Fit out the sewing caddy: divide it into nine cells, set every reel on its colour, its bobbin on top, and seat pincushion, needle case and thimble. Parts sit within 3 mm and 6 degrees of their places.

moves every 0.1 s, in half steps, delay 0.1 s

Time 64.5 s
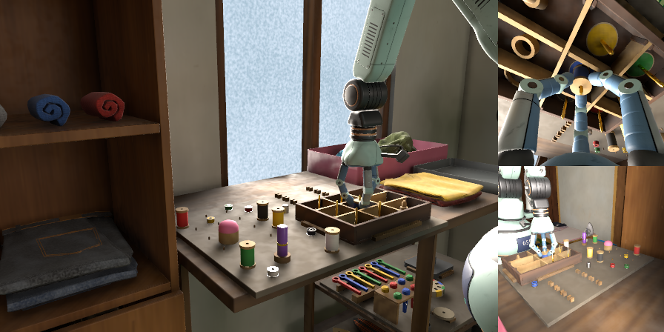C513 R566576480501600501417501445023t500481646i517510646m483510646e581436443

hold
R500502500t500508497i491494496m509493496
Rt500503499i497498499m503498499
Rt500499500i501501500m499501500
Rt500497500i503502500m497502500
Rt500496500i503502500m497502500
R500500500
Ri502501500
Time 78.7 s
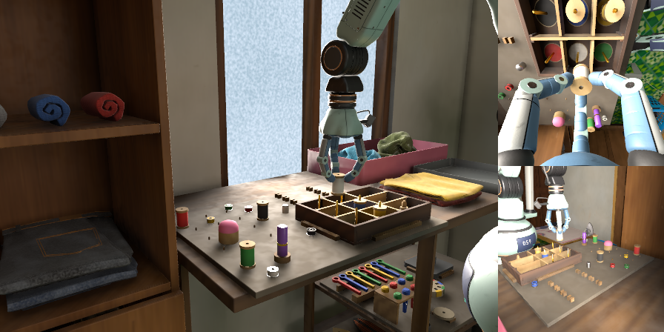C513 R550557468499600500506500400023t500481646i518510645m483510646e584426425

Rt500508497i493496497m509494496
hold
hold
R500504500
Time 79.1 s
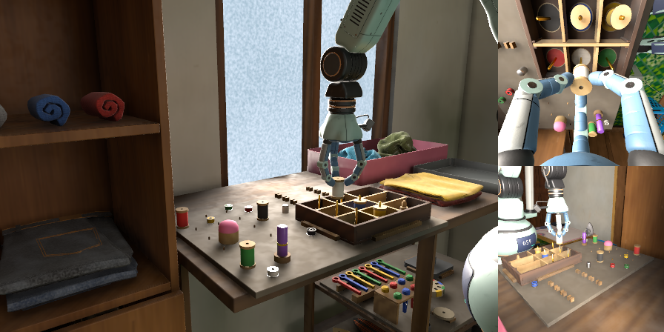C513 R550559469500600501506501400024t500481646i518510646m483510646e583427427

R501510503499500502500
R501514503
R500520500
R500528500
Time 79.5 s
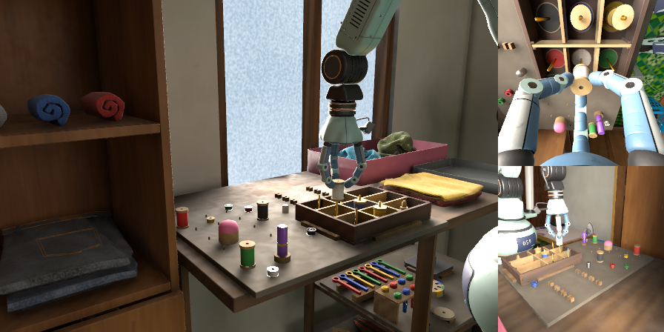C513 R550561470499600500506500400024t500481646i518510646m483510646e582428429

R500536500
R500540500
R500542500
R501536498
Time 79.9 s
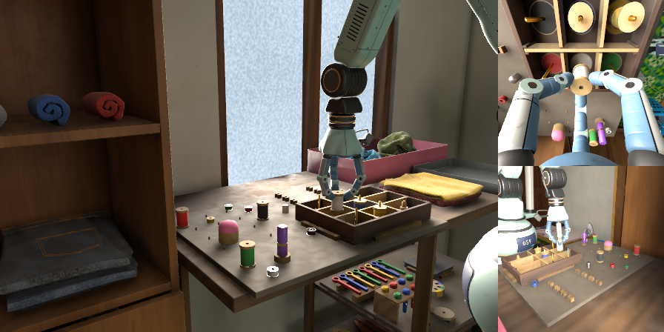C513 R550569470499600500506500400024t500481646i518510646m483510646e578432433

R501530498
R500522500i492495497m510493495
R500514500t500509496i492494496
R501506498t500510496i490494496m512492494
